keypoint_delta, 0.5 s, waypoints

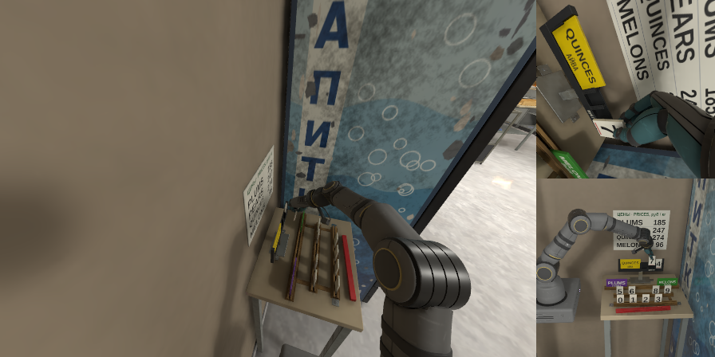R 118 526 534, 7 90 44, -97 -5 25, 2, tips 13 32 105, 18 47 105, 3 46 106. Base. Camera 709, 0 57 82, 100 0 0

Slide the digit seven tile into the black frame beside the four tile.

R452501520496498504505498502t500504499i500498499m500497499 B501500500
